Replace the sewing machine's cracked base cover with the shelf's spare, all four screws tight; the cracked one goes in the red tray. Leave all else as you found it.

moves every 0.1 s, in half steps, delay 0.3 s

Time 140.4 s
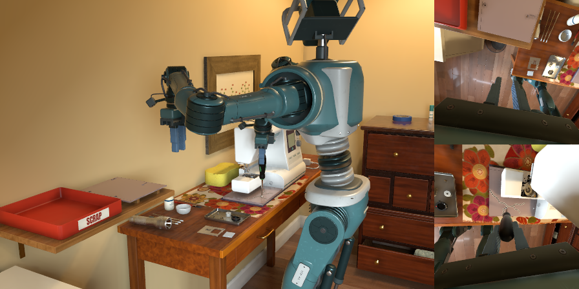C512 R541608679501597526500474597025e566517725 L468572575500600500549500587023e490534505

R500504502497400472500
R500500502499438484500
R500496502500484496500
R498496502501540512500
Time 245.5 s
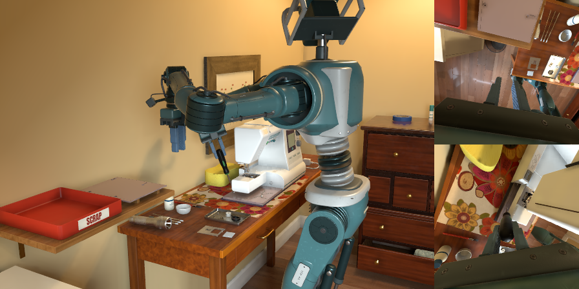C512 R499609706531595502595469498025e553537717 L468572575500600500549500587023e490533505

R502498500536604503500
R502498498536604503500
R502500498534604503500
R500500498534604503500
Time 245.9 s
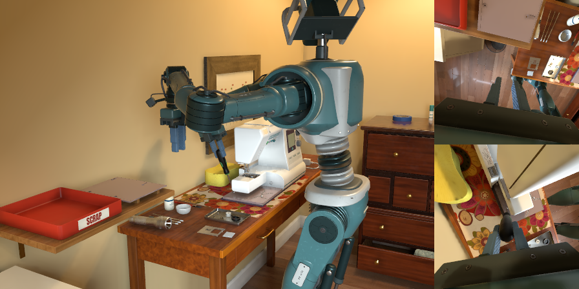C512 R499609706532595502570478432025e553536717 L468572575500600500549500587023e490533505

R500500500534604501500
R500500500536604501500
R500500498536604501500
R498498498536604503500
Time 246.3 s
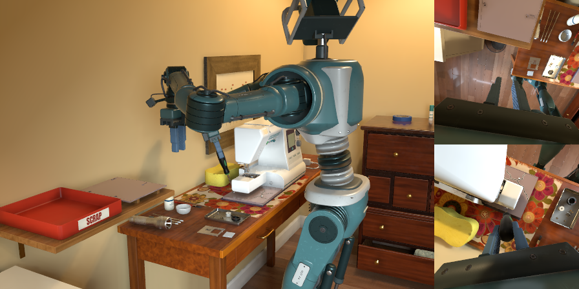C512 R500609706531595501490505401025e553535717 L468572575500600500549500587023e491533505

R498498500536604503500e498488498
R500500500534604503500
R500500500534604501500
R500500500534604501500
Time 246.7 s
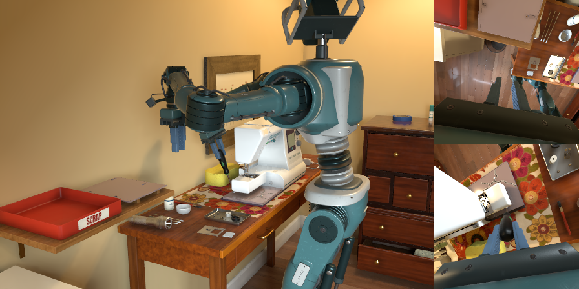C512 R500609706531595502424526441025e552533717 L468572575500600500549500587023e491533505

R500500500536604501500
R498500498536604503500
R498500498536604503500
R500500500534604501500e495486494
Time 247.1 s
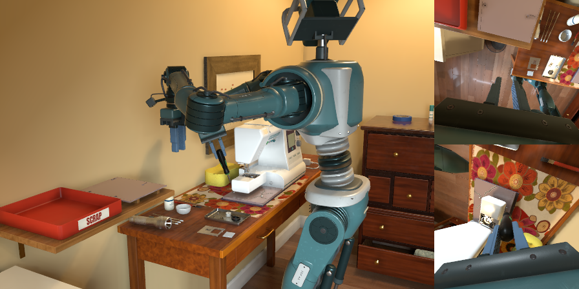C512 R500609706532595502407531519025e552532716 L468572575500600500549500587023e490534505

R500500502532596501500
R500502500520560500500
R502506500508522501500
hold
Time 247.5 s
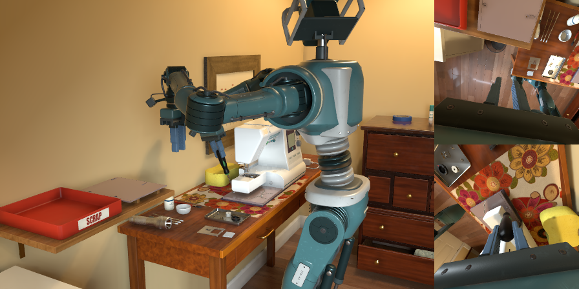C512 R499609706532595502448516584025e551530715 L468572575500600500549500587023e490533505

R502504502500500500500
hold
hold
R500504500486456499500
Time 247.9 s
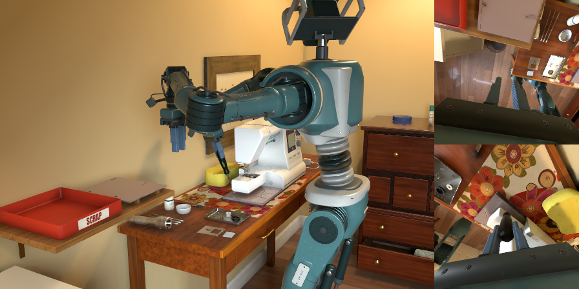C512 R499609705532595502457513589025e551530715 L468572575500600500549500587023e490533505

R500504500470412499500
R500504500464396499500
R500504500464394499500
R500504500464394499500
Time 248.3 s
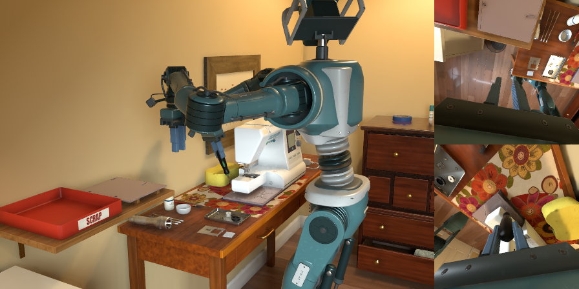C512 R499609705532595502439519577025e551530715 L468572575500600500549500587023e490533505

R500504500464396499500
R502504500464396499500
R502504500464394499500
R500504502464394499500
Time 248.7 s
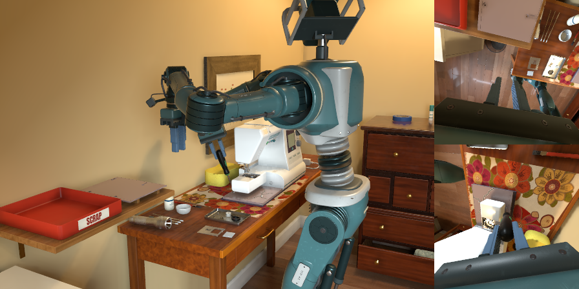C512 R499609705532595502405532505025e551532716 L468572575500600500549500587023e490533505

R500504502464396499500
R500504502464396499500
R500504502464394499500
R500504502464394501500
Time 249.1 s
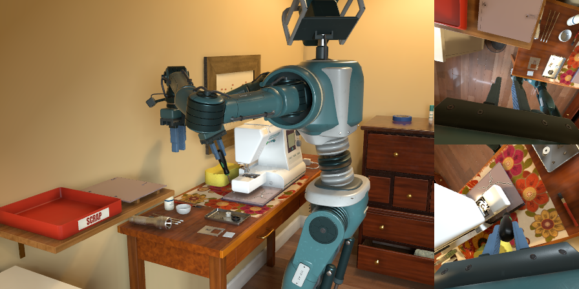C512 R500609705532595502440522423025e552535716 L468572575500600500549500587023e490533505

R500504502464396501500
R500504502464396499500e506500503
R498504502464394499500
R498504502464394499500
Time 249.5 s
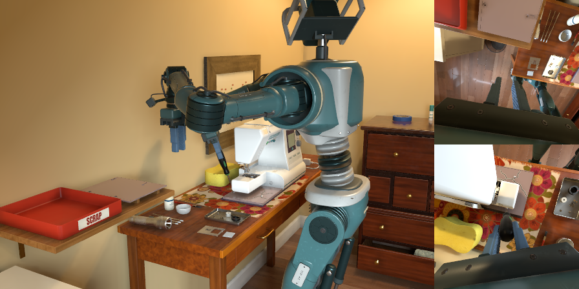C512 R500609706532595502514497401025e553536717 L468572575500600500549500587023e490533505

R498504502464396499500
R498504502464396499500
R498504502464394499500
R498504502464394499500
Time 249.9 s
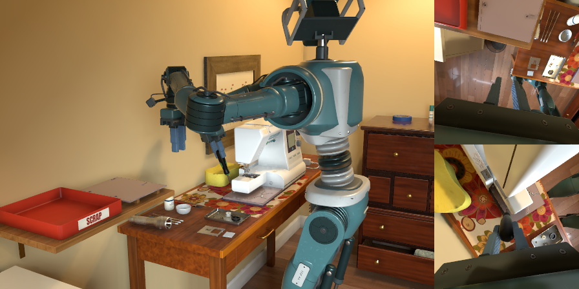C512 R499609706532595502578474444025e552537717 L468572575500600500549500587023e490534505

R500504502464396501500
R500504500464396501500
R498504500464396499500
R498504500464394499500
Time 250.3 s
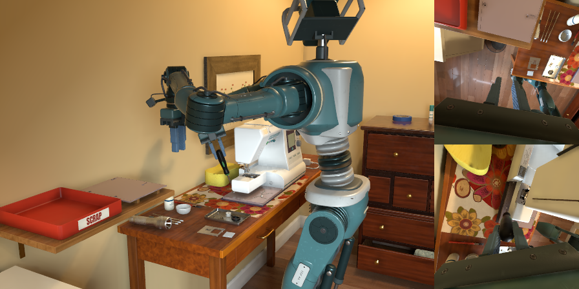C512 R499609706532595502592468523025e553538717 L468572575500600500549500587023e490534505

R498504500464394499500
R500504500464396499500e500496500
R500504500468404501500
R498500498480438502500
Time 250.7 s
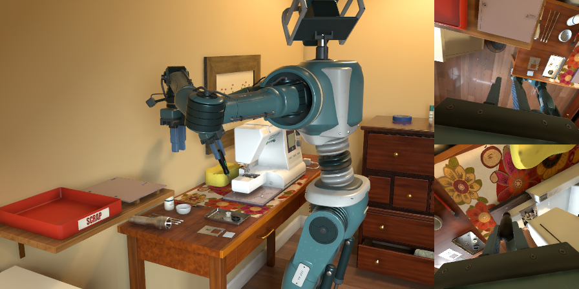C512 R499609706532595501545483587025e553539717 L468572575500600500549500587023e490534505

R498496500494484501500
R498496502514540503500
R500496502528582503500
R500498500534600503500
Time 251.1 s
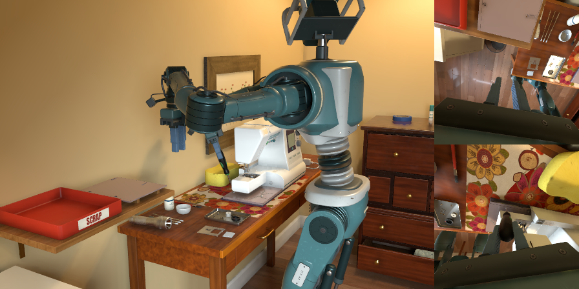C512 R499609706532595502503497600025e553538717 L468572575500600500549500587023e490533505

R500500500536604501500
R500500500534604501500
R500498500534604503500
R502498502536604503500
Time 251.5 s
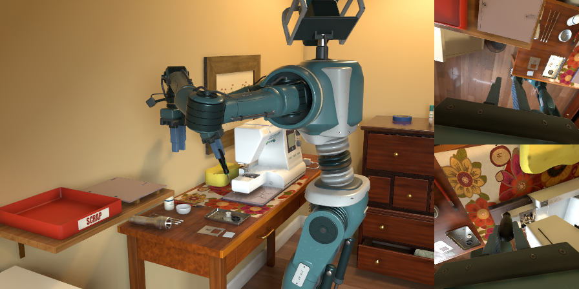C512 R499609706532595502565477572025e553538717 L468572575500600500549500587023e490533505

R502500500536604501500
R502500500534604501500
R502500500534604503500e500492502
R502500500536604503500
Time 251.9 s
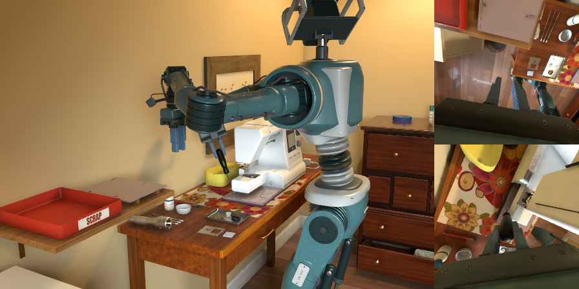C512 R499609706531595502595469508025e553537717 L468572575500600500549500587023e490533505

R500498498536604503500
R500498498536604503500
R500500498534604503500
R500500500534604501500
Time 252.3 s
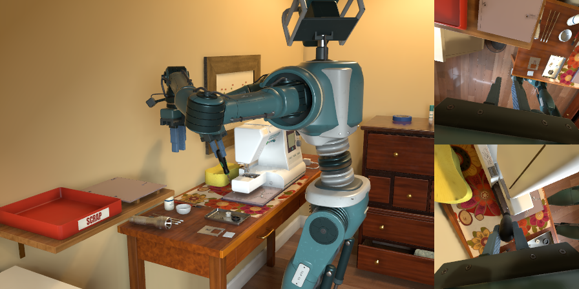C512 R500609706531595502563481425025e553536717 L468572575500600500549500587023e490534505

R500500500534604501500e496486496
R500500498536604503500
R500500498536604503500
R502500500536604501500
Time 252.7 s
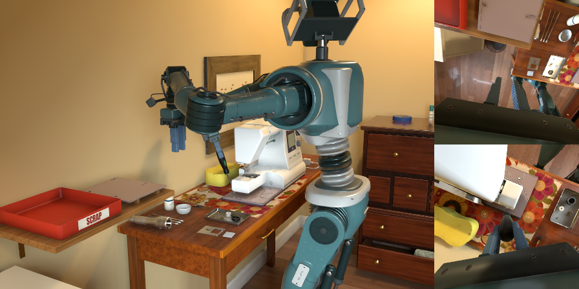C512 R500609706532595501490505401025e553534717 L468572575500600500549500587023e490534505

R500500500534604501500
R500500500534604501500
R500500500536604503500
R498500500536604503500
